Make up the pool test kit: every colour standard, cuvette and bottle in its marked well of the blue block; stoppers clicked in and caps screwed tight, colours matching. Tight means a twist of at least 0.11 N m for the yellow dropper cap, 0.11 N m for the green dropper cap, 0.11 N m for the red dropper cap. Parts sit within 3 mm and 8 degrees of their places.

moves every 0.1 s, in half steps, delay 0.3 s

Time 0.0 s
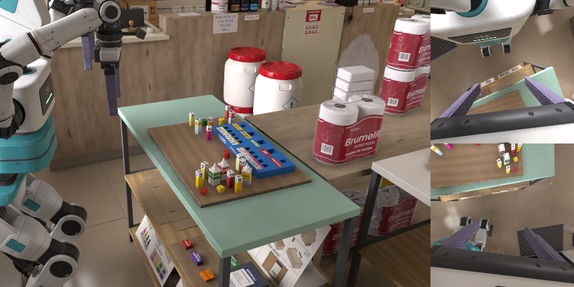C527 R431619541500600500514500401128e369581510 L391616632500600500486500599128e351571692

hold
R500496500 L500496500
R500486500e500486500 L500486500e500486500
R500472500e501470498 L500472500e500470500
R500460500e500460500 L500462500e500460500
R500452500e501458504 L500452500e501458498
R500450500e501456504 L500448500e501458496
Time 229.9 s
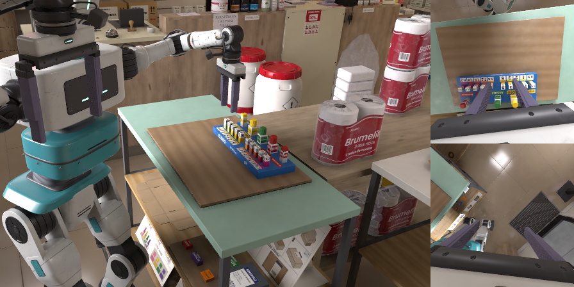C527 R435585431500600500451500413128e368547443 L518649617500600499453501588060e466604667

hold
hold
hold
hold
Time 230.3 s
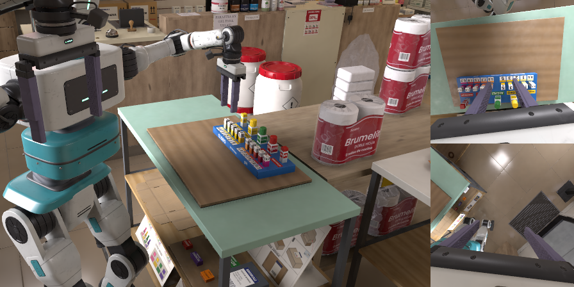C527 R435585431500600500451500413128e367547443 L518650617499600499453500588060e466604667

hold
hold
hold
hold
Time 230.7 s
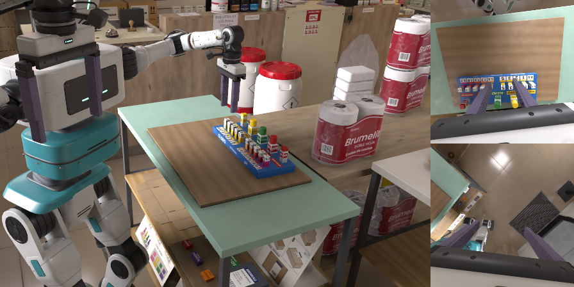C527 R435585431500600500451500413128e367547443 L518650617499600499453500588060e466604667

done
